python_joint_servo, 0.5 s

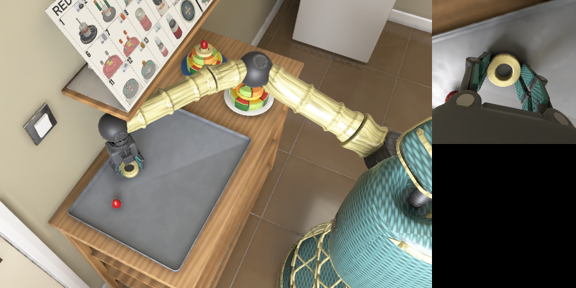R joints 109 17 77 67 -71 -92 -88, 898 -11 881, 0 -1 -100, -70 -71 1, 61. Torso joints 379. Camera 481 570 2036, 11 -53 -84, -97 -22 1
arm.servo_j([1.911, 0.298, 1.350, 1.163, -1.232, -1.607, -1.530])
arm.gripper.move(0.061)
torso.move(0.379)

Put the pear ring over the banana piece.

arm.servo_j([1.933, 0.315, 1.348, 1.189, -1.218, -1.616, -1.522])
arm.gripper.move(0.059)
